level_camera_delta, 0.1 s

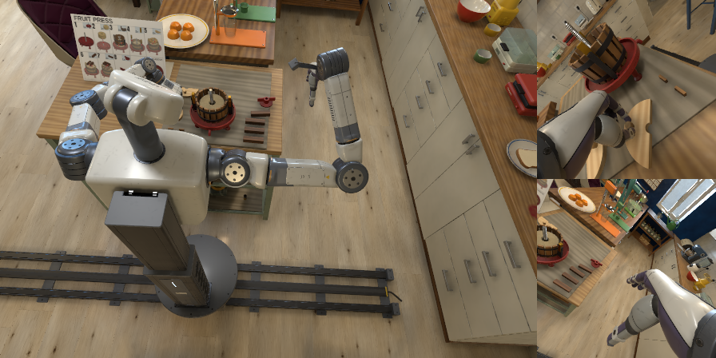R 202 737 800, 0 100 0, 1 0 100, 96, tips 15 -12 123, 21 106 124, 4 106 125, -13 107 122, -28 104 102. L -360 1129 1065, 0 100 0, -98 0 18, 2, tips 15 -34 124, 16 -59 126, 6 -44 71, -10 -40 62, -21 -39 57. Base. Camera 2023, 7 86 51, 100 -8 0

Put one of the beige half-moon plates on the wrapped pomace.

R500500500 L502484504500498500498t501490497i502511497m500500498r500500497l500500498 B500500500
